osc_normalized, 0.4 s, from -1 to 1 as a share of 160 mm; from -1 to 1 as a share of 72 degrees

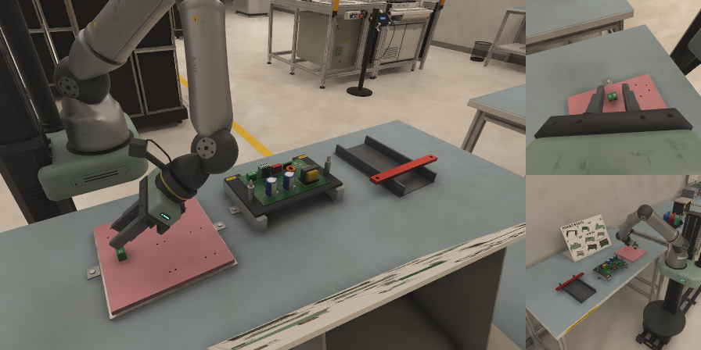R 21 -397 68, -77 17 -62, 23 97 -1, 32. Base. Camera 31 -851 460, 43 70 -56, 86 -51 2

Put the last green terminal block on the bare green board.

[-0.013, 0.018, 0.007, -0.114, -0.224, -0.359, 0.42, 0.000, 0.000, 0.000]
